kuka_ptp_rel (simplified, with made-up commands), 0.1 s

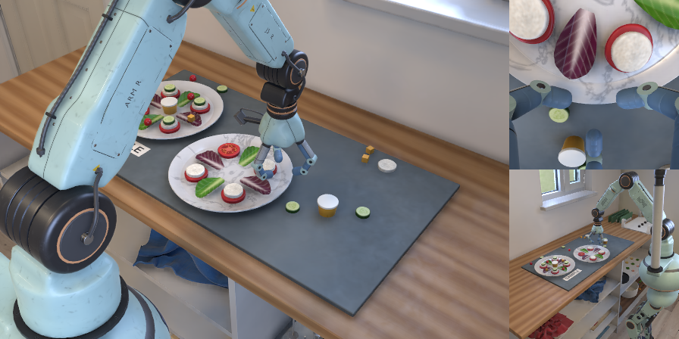R joints -1 33 105 0 36 12, 487 8 63, 1 0 -100, 98 -20 1, 48, tips 0 -32 133, 28 16 133, -28 16 133. Torso joints 303. Base. Camera -267 -574 829, 59 51 -63, 65 -76 -2

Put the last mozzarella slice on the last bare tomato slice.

PTP_REL {A1 1.48, A2 2.57, A3 -5.23, A4 0.19, A5 2.44, A6 2.59}
GRIP(48.1)
